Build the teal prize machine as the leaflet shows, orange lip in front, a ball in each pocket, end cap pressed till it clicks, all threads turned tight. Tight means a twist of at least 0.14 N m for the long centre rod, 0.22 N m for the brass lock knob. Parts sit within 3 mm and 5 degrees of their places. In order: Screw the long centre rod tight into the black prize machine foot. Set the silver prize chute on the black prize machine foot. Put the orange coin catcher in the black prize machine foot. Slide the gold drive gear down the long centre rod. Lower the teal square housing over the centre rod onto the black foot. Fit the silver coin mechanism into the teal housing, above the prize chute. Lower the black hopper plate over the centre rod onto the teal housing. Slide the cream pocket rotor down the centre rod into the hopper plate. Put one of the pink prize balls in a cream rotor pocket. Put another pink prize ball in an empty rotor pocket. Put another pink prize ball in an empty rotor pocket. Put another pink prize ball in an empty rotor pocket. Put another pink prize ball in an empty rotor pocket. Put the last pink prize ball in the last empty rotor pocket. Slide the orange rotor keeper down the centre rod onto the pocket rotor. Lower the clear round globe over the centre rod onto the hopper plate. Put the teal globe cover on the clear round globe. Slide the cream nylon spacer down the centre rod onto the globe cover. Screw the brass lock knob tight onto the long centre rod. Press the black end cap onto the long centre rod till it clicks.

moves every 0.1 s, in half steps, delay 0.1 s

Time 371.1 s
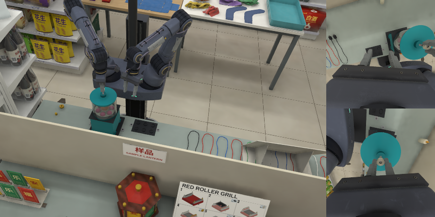C547 R439780539500600500508500400022e400690600 L478771525490598482413500549048e541689583

R498498504502500501500
hold
hold
R498510504
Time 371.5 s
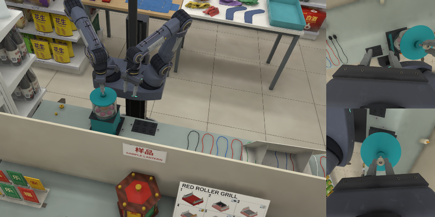C547 R439780539500600500508500400022e400690599 L478771525490598482413500549048e541689583

R498520504
R498524504
R498524504
R498524504
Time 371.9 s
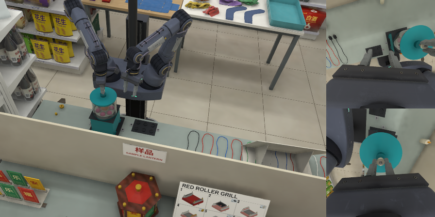C547 R439784539500600500508500400022e401690597 L478771525490598482413500549048e541689583

R498520504
R498512504
hold
hold
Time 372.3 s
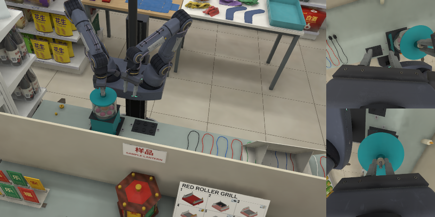C547 R439787539500600500508500400022e402690596 L478771525490598482413500549048e541689583

R499502502500500500514
hold
hold
hold
hold
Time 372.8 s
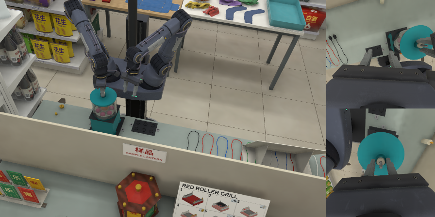C547 R439787539500600500508500400036e402690596 L478771525490598482413500549048e541689583

hold
R501474503
R501452503500500500510
R499438502500502500500
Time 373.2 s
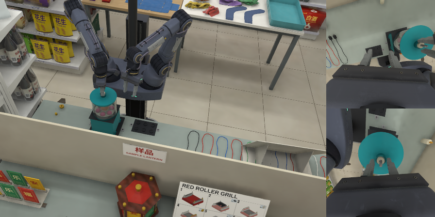C547 R439782539500600500508500400036e401690598 L478771525490598482413500549048e541689583

R495440502500504500500
R480462502500506500500
R460494502500506500500
R435524500500510500500
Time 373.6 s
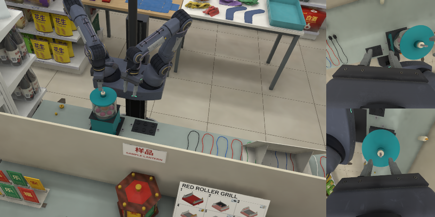C547 R434775539500600500504500400046e398690603 L478771525489598482413500549048e541689583

R418546497500512500500
R411556498500514500500
R409560499500514500500
R411562503499514502500
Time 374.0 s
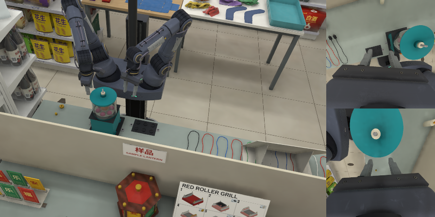C547 R416786538501600501494501400046e396690604 L478771525490598482413500549048e541689583

R414562506499514502500
R416564513497514501500
R414566521498514499500
R417568531500514500500
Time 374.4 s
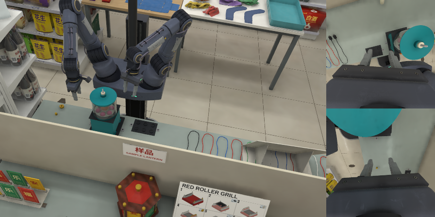C547 R397801540501600500483500401046e394691600 L478771525490598482413500549048e541689583

R422566538499514502500
R428564545499514502500
R431564553499514502500
R436566561499514502500
